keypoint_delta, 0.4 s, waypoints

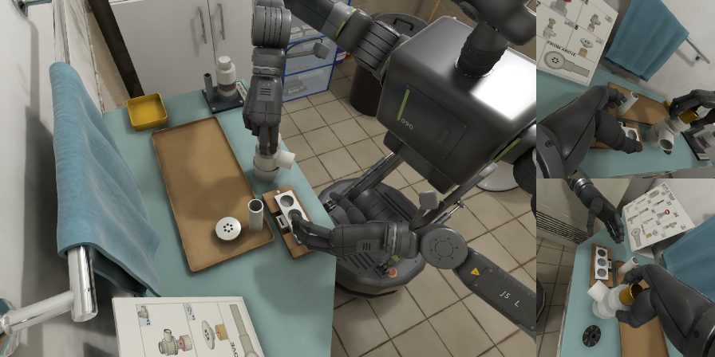R 22 492 450, 1 100 1, -10 1 -100, 45, tips 11 17 124, 24 77 125, 6 78 125, -10 43 56, -22 42 51. L 117 517 286, -54 34 77, 82 0 57, 85, tips 15 3 124, 21 -96 126, 4 -97 126, -13 -97 122, -28 -97 106. Base. Camera 1392, 3 82 57, 100 -4 0

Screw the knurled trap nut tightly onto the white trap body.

R499500500460501473538500527t505541486i498480496m500479494r500500500l500500500 L500501500503499502495499497t500501500i500499500m500500500r500500500l500500500 B500500500
